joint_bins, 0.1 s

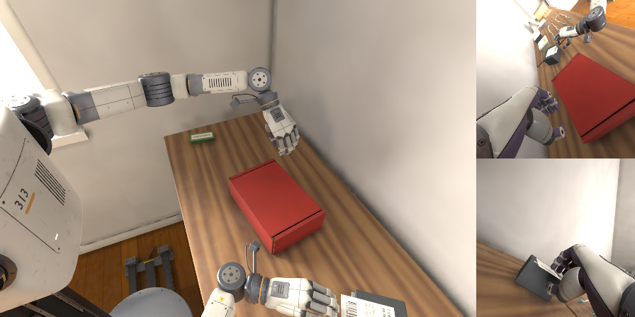R joints 23 32 -56 94 -56 -85 97, 601 -277 81, 66 -48 -57, 46 -34 82, 26, tips 15 26 124, 21 67 126, 4 68 125, -12 68 122, -27 69 109. L joints 77 28 -71 56 102 -70 -66, 691 153 189, 14 3 -99, -10 100 2, 33, tips 15 -23 124, 21 -70 125, 4 -71 125, -12 -71 122, -28 -73 109. Torso joints 781. Camera 383 -387 735, 21 69 -69, 94 -35 -6

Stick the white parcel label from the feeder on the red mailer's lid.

131 128 128 123 130 132 130 57 128 129 128 128 126 128 128 126 128 128 126 128 128 126 128 128 128 128 129 128 128 128 87 128 128 128 128 128 128 128 128 128 128 128 128 128 128 128 128
